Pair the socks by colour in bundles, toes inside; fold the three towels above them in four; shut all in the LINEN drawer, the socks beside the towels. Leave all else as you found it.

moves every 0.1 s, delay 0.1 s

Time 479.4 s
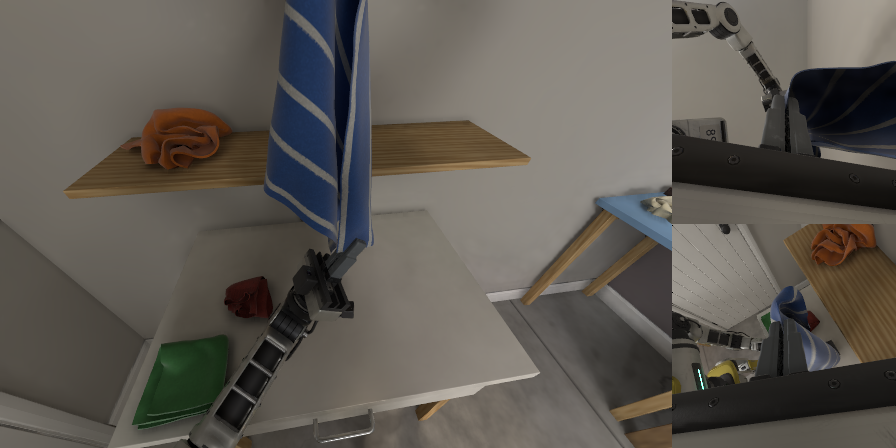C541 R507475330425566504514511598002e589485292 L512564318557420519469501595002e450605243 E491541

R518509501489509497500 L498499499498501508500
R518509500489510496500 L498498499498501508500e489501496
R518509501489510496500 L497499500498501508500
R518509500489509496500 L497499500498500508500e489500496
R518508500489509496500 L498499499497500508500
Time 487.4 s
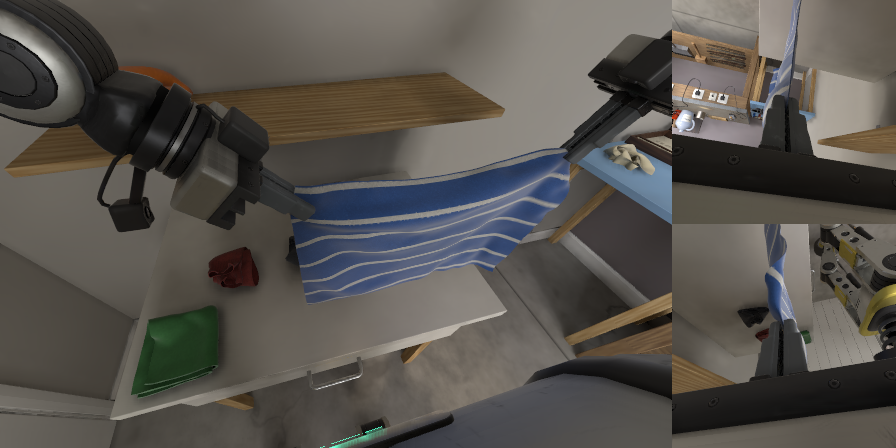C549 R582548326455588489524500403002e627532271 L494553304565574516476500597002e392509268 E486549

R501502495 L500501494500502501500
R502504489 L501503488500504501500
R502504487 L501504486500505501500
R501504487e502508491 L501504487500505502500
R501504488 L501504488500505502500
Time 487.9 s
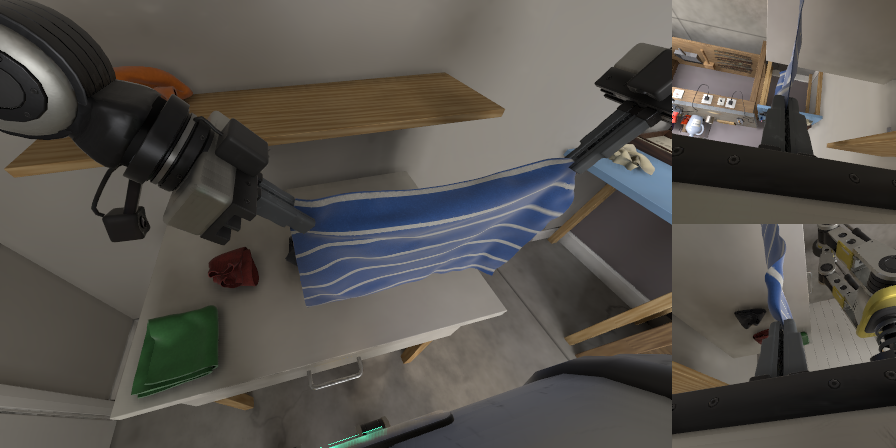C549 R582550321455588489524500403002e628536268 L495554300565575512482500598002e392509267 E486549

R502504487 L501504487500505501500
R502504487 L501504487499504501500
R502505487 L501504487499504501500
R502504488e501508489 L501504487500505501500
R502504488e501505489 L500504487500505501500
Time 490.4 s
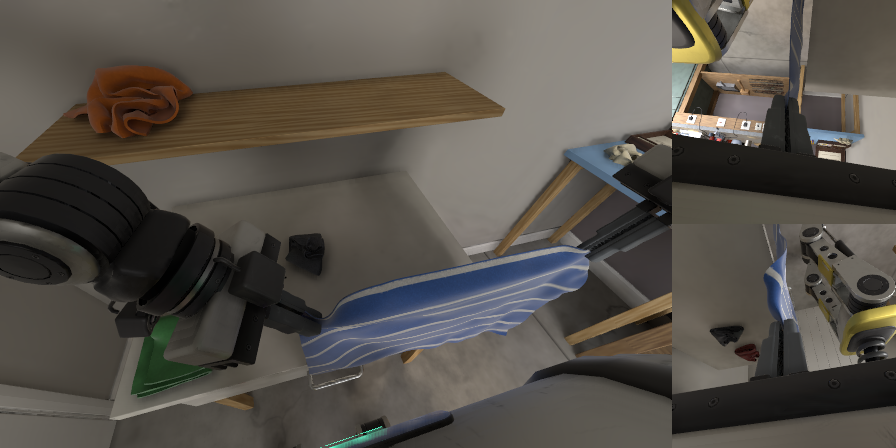C549 R586568299455588489524500403002e628545240 L497571277561579499503500600002e394508269 E486549

hold
hold
hold
R500504501 L500504501
R499507503e501495499 L499508503
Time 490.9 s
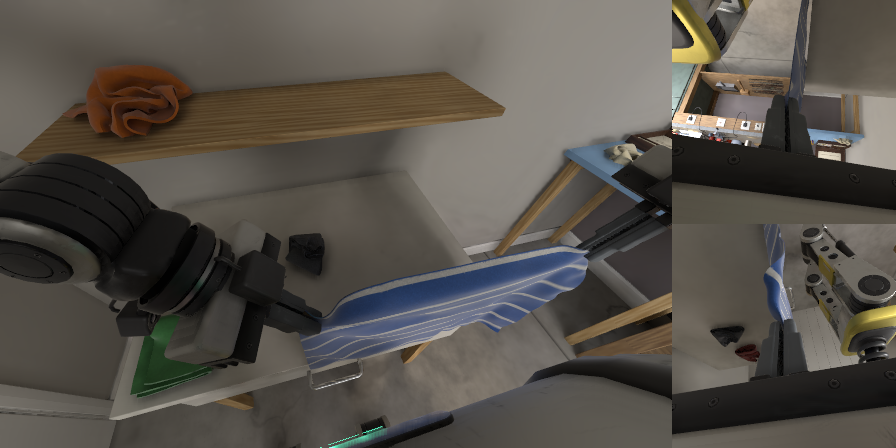C549 R586568299455588489524500403002e628545240 L497571277561579499503500600002e394508270 E486549

R498508508e502490503 L498508508
R497507513e503489508 L497507513
R497507515e502494513 L496507515
R497507515e502496513 L496506515
R496506516 L496506515
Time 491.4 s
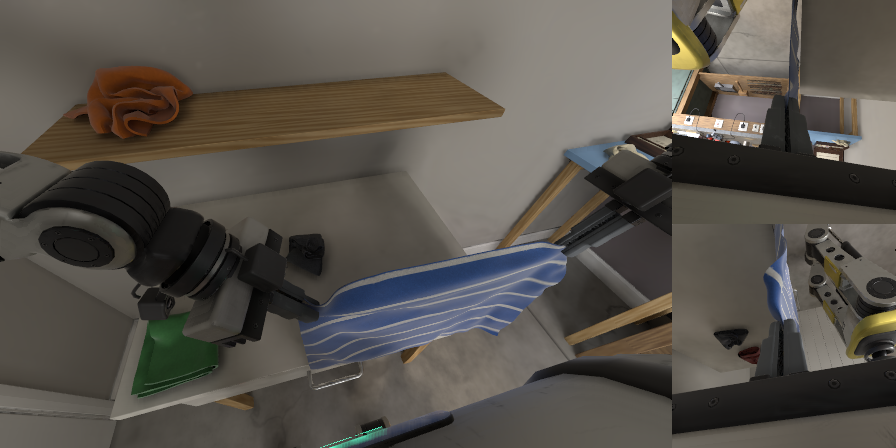C549 R584573305455588489524500403002e629541243 L495576283561579498503500600002e394512271 E486549

R496506515 L496506515
R496506515 L496506516
R497507515 L497507515
R497509515 L497509515
R496511515 L496511515
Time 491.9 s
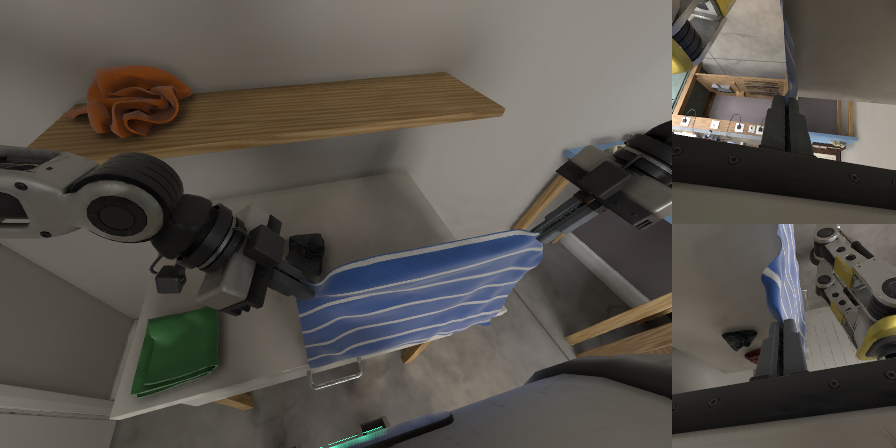C549 R582576313455588489524500403002e630538251 L494579292561579498503500600002e393516272 E486549

R496513515 L496513515
R497513516 L496513515
R497513516 L496513516
R496512515 L496513516
R496512515 L496512515
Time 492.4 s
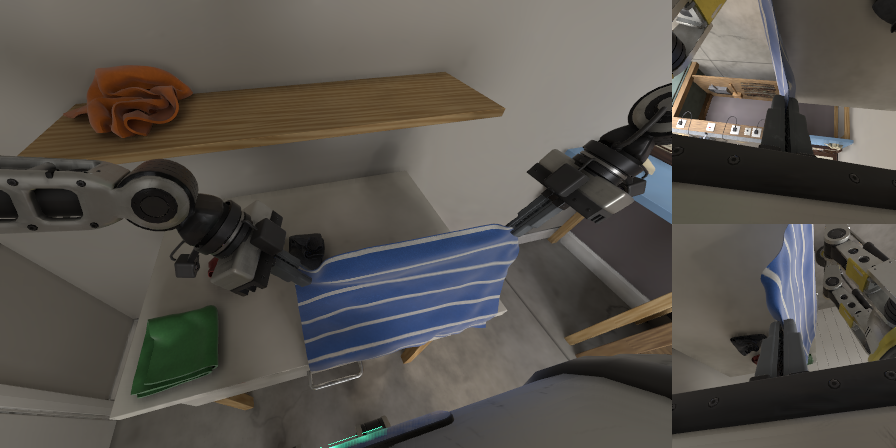C549 R580583322455588489524500403002e630535260 L491587300561579498503500600002e394522274 E486549

R497512516 L496512515
R497513516 L496513516
R496513515 L496513516e503507504
R496512515 L496512515e505506505
R497512515 L497512515
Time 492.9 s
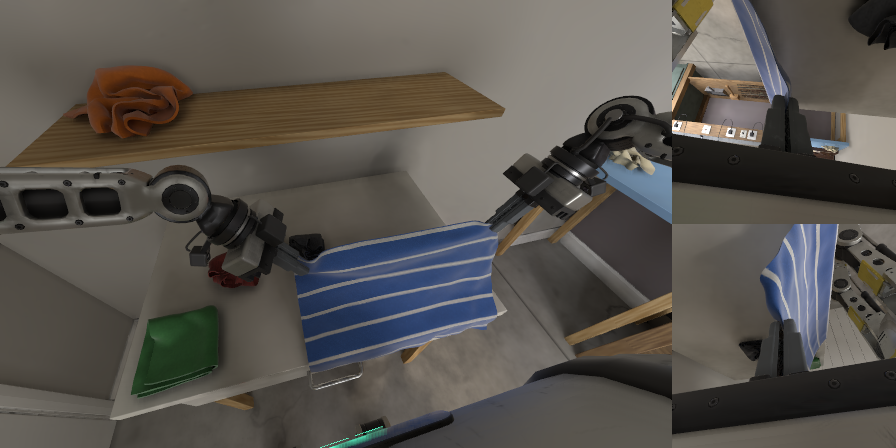C549 R578591331455588489524500403002e628532269 L489594309561579498503500600002e395528276 E486549

R497513515 L496513516
R496513516 L496513516
R496513516 L496512515
R496512515 L496512515
R497512515 L496513515
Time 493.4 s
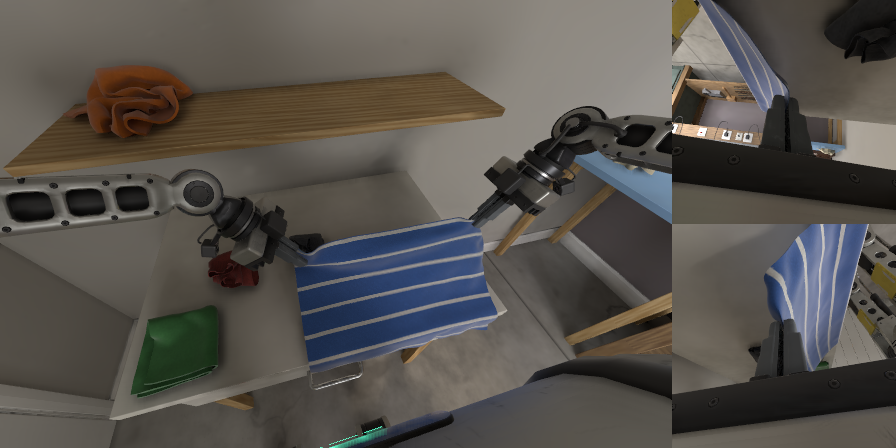C549 R576598339455588489524500403002e625531279 L487601318561579498503500600002e398533278 E486549

R497512514 L497512514
R498508509e496498510 L498507509
R499502503e499497504
Re501498500
hold
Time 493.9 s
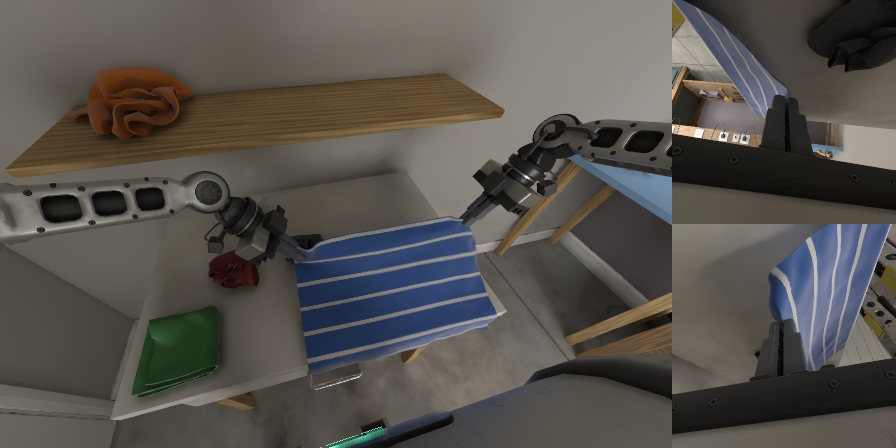C549 R575602344455588489523500403002e622531286 L486605322561579499503500600002e400538280 E486549

hold
hold
hold
hold
hold
R499499506502501501500 L498500507502499500500
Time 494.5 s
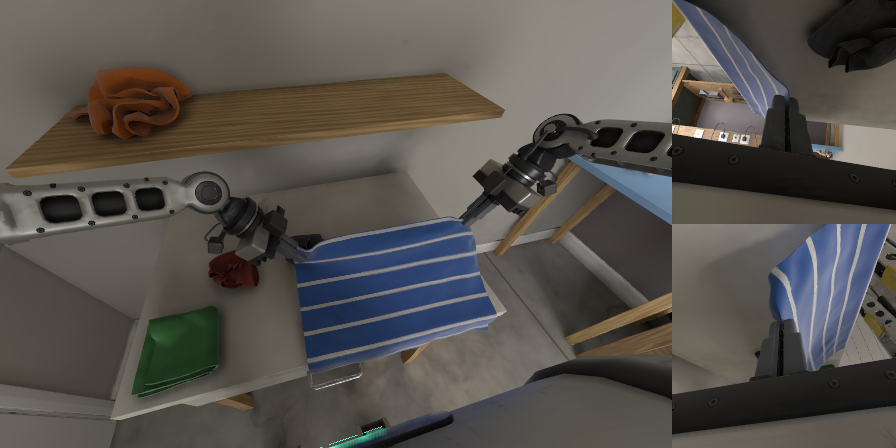C549 R575602344455588489524500403002e622530285 L486605322561579499503500600002e400538280 E486549

R497499512504502502500 L497499513504498500500
R496499514505503501500 L497499514504497500500
R496499514505503501500 L497499514504497500500
R497498514505503501500 L497499514504496500500
R497499514505503501500 L497500514504496500500
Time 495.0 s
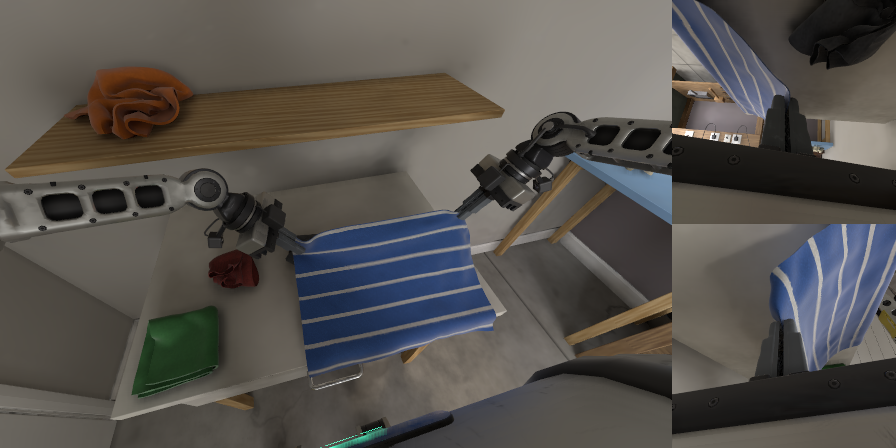C549 R573602350453588497520507402002e621530287 L485605328561579506499494600002e400538280 E486549

R497499514505503501500 L496500514505497500500
R496499514504502501500 L496499514505497500500
R496498514505502502500 L496499514505496500500
R497498513505503502500 L497499513504497499500
R499499508 L498499508
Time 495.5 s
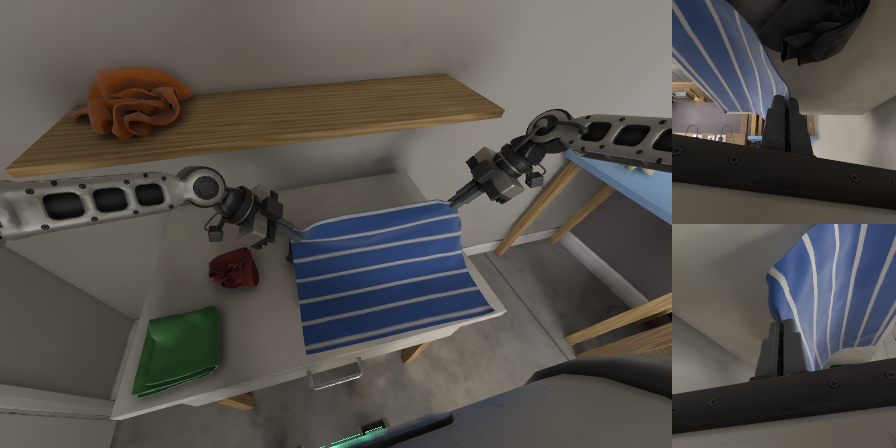C549 R571601357450587507515516403002e620531289 L483605336561578517492485599002e400538280 E486549

L499500503501499500500
hold
hold
hold
hold
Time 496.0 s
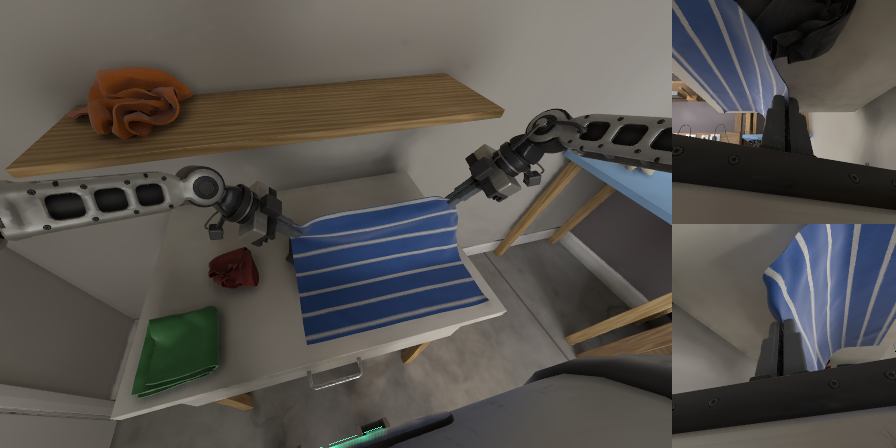C549 R571601360450586510513519403002e619531289 L482605338561577519490484598002e400538280 E486549

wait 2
R501503493500500499500 L501502493500500501500e500494501
R503506486500500498500 L503504486e499493500
R504506484501500498500 L503505484500500502500e498494499
R504506485 L502505484e498494499
R504507485500500498500 L502505484500500501500
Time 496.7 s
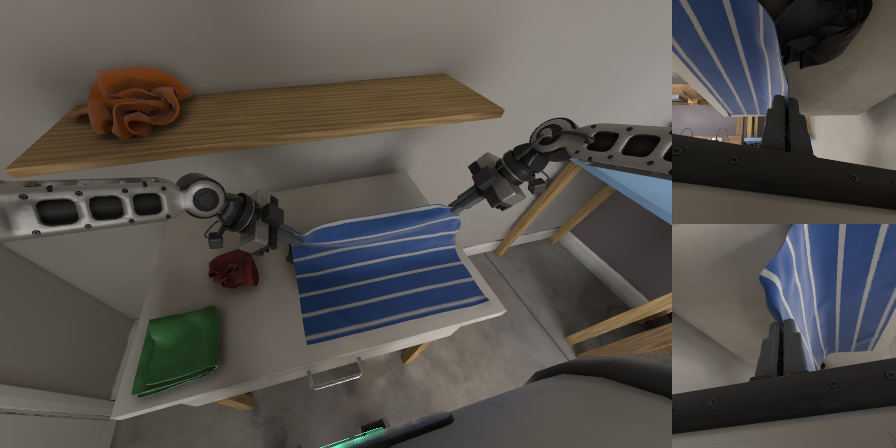C549 R572603354452587510514519403002e622531285 L483606333559578519490483598002e400535280 E486549

R504506484 L503505485500500501500
R504505484500500499500 L503505485
R504504486 L503503486
R503503486 L503502487
R504503485 L503502488
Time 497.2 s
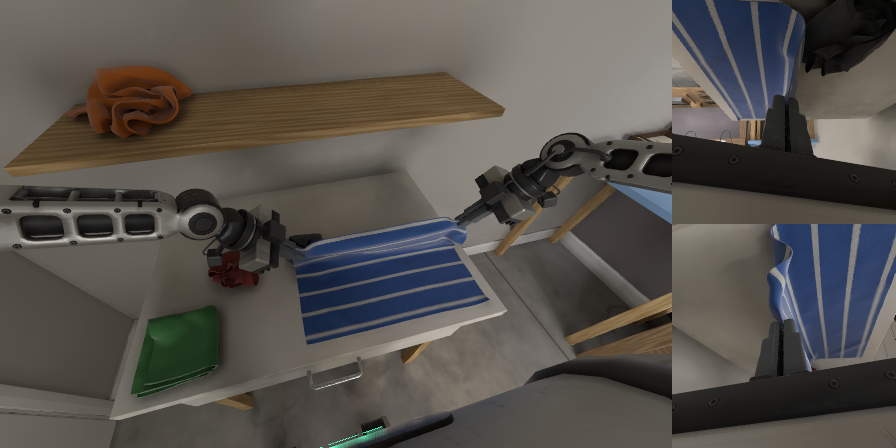C549 R574605346454588510514519403002e625532278 L485608324558579519490483598002e398533279 E486549

R504503486 L503503487
R504503486 L503503487
R503505486501500500500 L503505487501500501500
R503508485501501500500 L503507487502499501500e496509496
R504510485502501501500 L504508487502499500500e493520492
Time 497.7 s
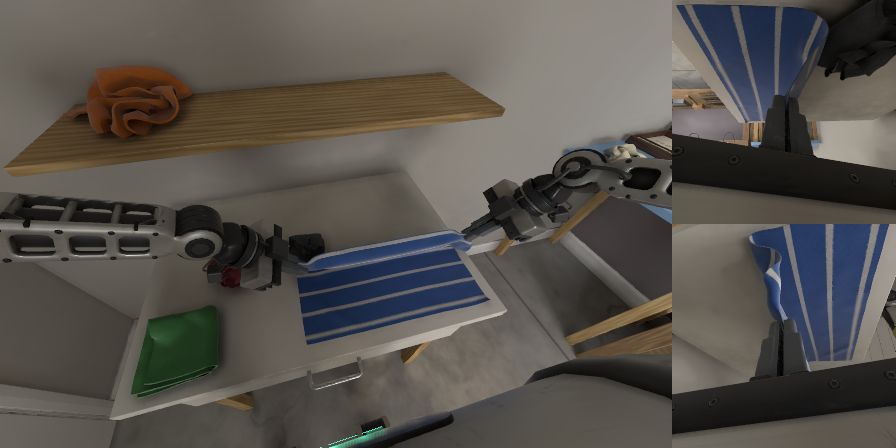C549 R576608338454588511514520403002e627532271 L487610317558579520490482598002e398532278 E486549

R504509486502501501500e504504483 L503509487502499499500e492523489
R504509486502501500500 L503509487502498500500e493525489
R503509486502501500500 L503509487502498500500e493527487
R503510487502501501500 L503509489502499500500e495527487
R503510490502502501500 L502510490502499500500e496527486
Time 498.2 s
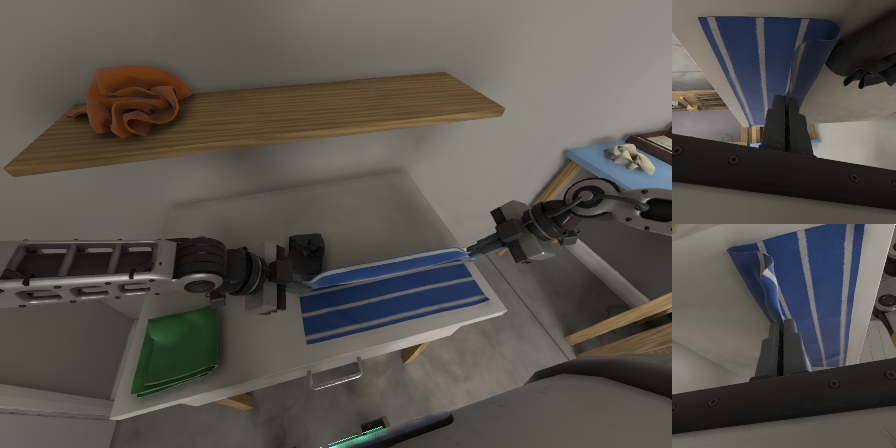C549 R578613330453587515512523404002e629534262 L488615310557578525487479597002e394544273 E486549

R502511490502501501500 L502510491502498500500e497527485
R502511490503501500500e501496494 L501510492503498500500e498527483
R503511491503502500500 L502510491503498500500e499526483
R503511490502501501500 L502510491502498500500e501525483
R503511490502501501500 L502510492502498500500e501523483
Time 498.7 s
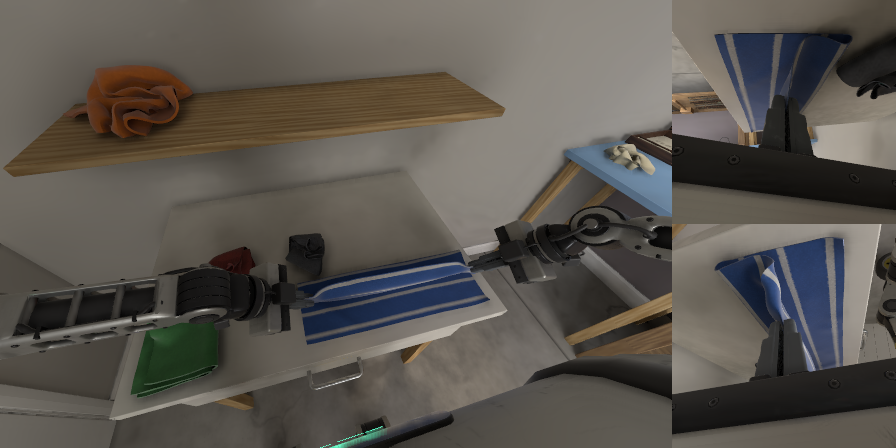C549 R579619324453586521509528404002e630533258 L490620305557577530484475595002e393559265 E486549

R503511491503502500500e500495498 L502510492503498500500e502520484
R501511493503501500500e500494501 L501510493503498500500e502519484
R501511494503501501500e500497502 L501509494502498500500e502517484
R502511495 L501510494502498500500e503516485
R502511495502502501500 L501510494503498500500e503515485
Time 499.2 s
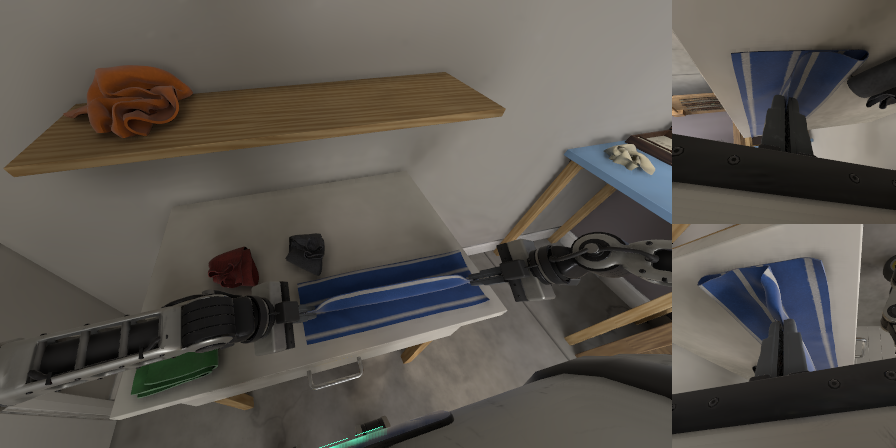C549 R580626320452584526507533406002e630532257 L491626301556575535481471594002e394570256 E486549

R501511495503502501500e500499503 L501510495503498500500e503514485
R501511495503501500500e500498504 L501510495503498500500e504513486
R502513495502501500500e499500506 L501511496e504512487
R501514496502501501500e499502508 L501511497502499500500
R501509498 L500507498
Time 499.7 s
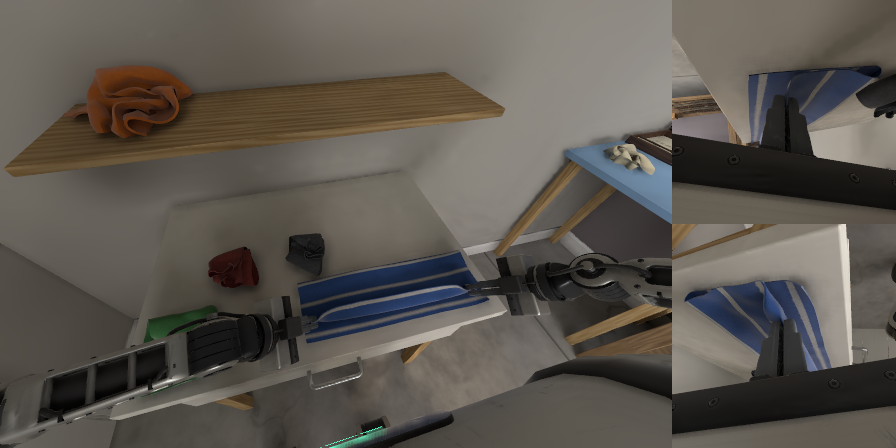C549 R581632317452582531504537407002e630532259 L491632299554574540478466592002e396578248 E486549

hold
R500500500 L500500500
hold
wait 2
R500497501504497502500 L500496501505501499500e499503491
R500493502507494504500e501504489 L500493502509503497500e498505482
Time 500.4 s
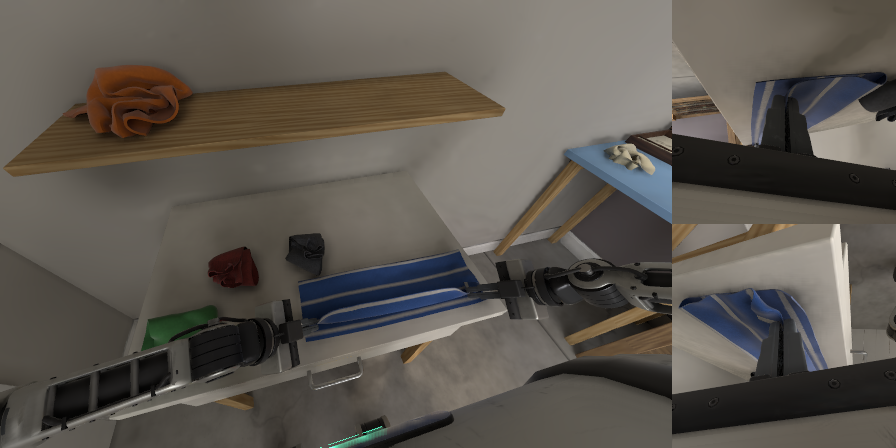C549 R581633317451582531504538407002e630532260 L491633298554573541478466591002e397579246 E486549

R500491502508492506500e501505489 L499492502511504496500e498505479
R499492502508492506500e501506491 L499492503511504497500e499506479
R499492503509492506500e500506492 L500492503511503497500e500506480
R499492502509492506500e500505495 L500492502511503496500e500504481
R499492502509492506500e500502500 L499492502511504496500e500504482
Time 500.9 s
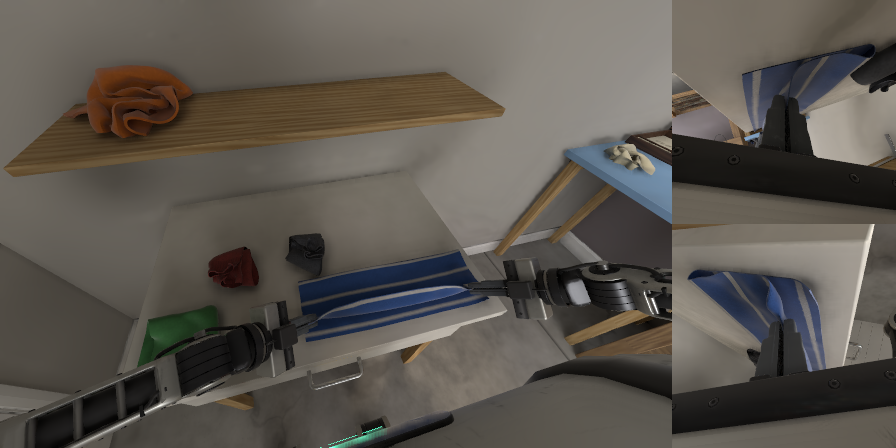C549 R581630318439571535512552415002e630535255 L491629299561561550481450584002e396582236 E486549

R499492502508492506500e500500505 L499492502511504497500e500504483
R500492502508492505500e500499508 L500492502511503497500e501503485
R500492501508492505500e499498509 L500492502511503497500e501502488
R500495501505495503500 L499495501507502498500e500501492
Le500500497
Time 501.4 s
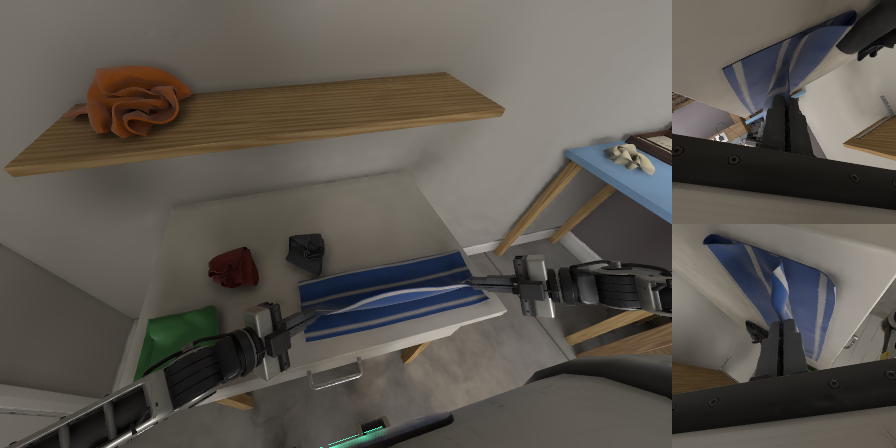C549 R581625319427558535517566427002e630535258 L491624301568546557483434573002e396584228 E486549

hold
hold
hold
hold
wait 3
R500504498500500501500 L501504499500498502500
